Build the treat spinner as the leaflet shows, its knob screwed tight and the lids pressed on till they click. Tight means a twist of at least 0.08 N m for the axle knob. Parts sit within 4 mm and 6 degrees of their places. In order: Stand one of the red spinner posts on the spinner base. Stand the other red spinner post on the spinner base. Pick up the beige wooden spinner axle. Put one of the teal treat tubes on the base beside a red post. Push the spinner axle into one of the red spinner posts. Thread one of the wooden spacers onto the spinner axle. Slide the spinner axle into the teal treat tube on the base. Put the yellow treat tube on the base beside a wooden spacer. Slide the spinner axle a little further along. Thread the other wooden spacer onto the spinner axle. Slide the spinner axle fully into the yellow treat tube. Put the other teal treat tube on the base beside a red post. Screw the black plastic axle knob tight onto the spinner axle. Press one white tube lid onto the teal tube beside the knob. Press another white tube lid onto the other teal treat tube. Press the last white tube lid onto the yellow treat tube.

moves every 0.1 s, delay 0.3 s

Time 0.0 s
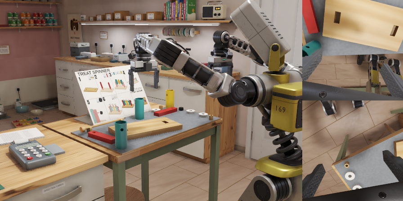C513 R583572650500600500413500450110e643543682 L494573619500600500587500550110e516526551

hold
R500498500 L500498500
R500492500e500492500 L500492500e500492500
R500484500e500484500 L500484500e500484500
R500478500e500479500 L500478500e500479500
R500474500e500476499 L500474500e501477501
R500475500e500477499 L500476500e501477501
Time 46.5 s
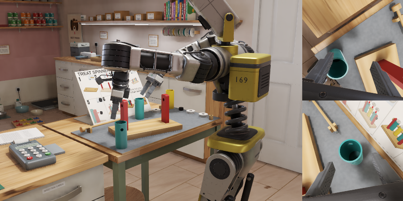C513 R491597692446582480466500594070e587523705 L465593589482597516498484599070e476524509

L505500496497495495500
hold
hold
hold
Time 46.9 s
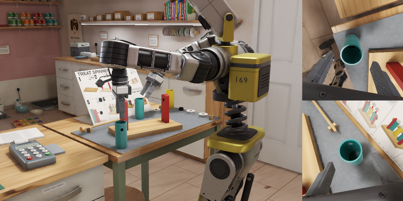C513 R491597692446582480466500594070e587523705 L471593584500600501474500596070e474523513

L499508500500502501500
L499516500500504501500
L499524500499504501500
L499526500500503501500e497504507
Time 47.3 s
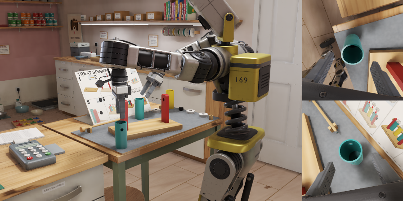C513 R491597692446582480466500594070e587523705 L471593584501600501473500596070e474523513

L499523500e497505506
R500500500 L499515500e498505503
L500508500
hold
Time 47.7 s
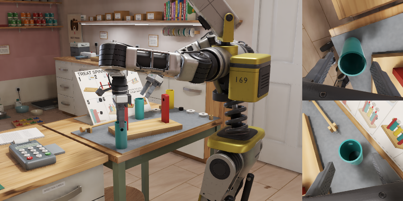C513 R491597692446582480466500594070e587523705 L470603584500600500478500598070e473525515

hold
L500500500500500500495
hold
hold
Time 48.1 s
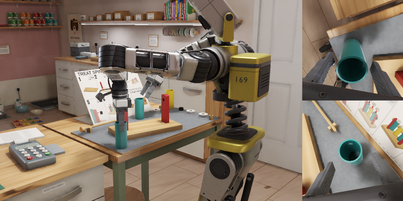C513 R491597692446582480466501594070e587523705 L470606584500600500478500598070e472527516

L500500500500500500495
hold
L500500500500500500495
hold
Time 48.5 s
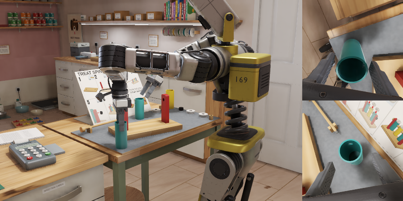C513 R491597692446582480466500594070e587523705 L470606584500600500478500598060e472527516

L500500500500500500495
hold
L500500500500500500495
hold
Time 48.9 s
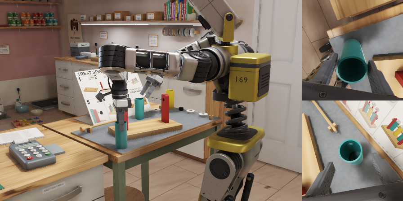C513 R491597692446582480466500594070e587523705 L470606584500600500478500598050e472527516

hold
hold
L500500500500500500495
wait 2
L498488502501503502500
L494477506502507504500
L485475516506516509500
L476480525509526514500
L474481531511531517500
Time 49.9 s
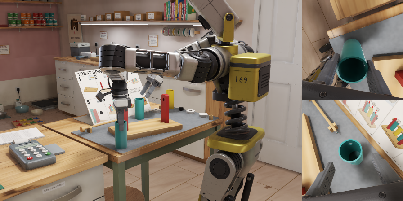C513 R491597692446582480466501594070e587523705 L470605584499600501480499598049e472526515

L477479532511532518500e501495502
L482477532509531519500e501493501
L486476533508531520500e500496503
L491476533507532520500e500497502
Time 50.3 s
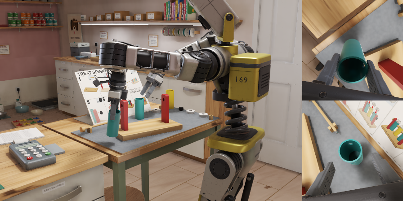C513 R491597692446582480466501594070e587523705 L461595594483597516514487598049e473524515

L495476533507532520500e500496502
L499475533506531520500
L503475532506530521500
L506476531505530522500
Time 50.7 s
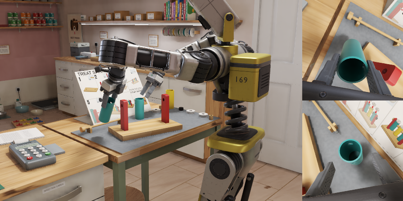C513 R491597692446582480466501594070e587523705 L455585607469587538561487578049e473522516

L511477530505530522500
L515478529504530522500
L518479527504530523500e500493507
L520480525504529523500e500492507
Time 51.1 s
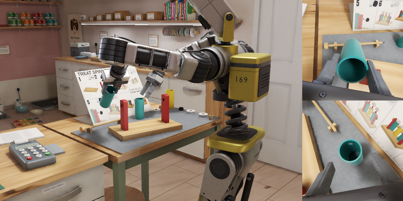C513 R491597692446582480466500594070e587523705 L456575621467573560590507542049e472521518

L523482524504529524500e500492509
L526485521505528524500e500493508
L528486519505528524500e500493508
L530488516504528525500
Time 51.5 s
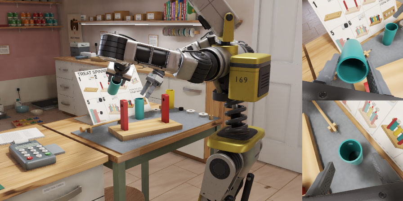C513 R491597692446582480466501594070e587523705 L463566633475559577593537502049e472518520

L531490514505528525500
L532493511505527525500
L533494508505527525500
L534496506506527525500
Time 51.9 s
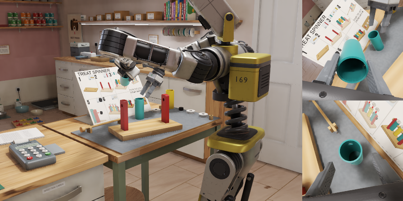C513 R491596692446582480466500594070e587523705 L474560642490547587567568470049e472515524

L534498504506527525500
L534501501506527525500
L534503498506527525500
L533505496507527525500
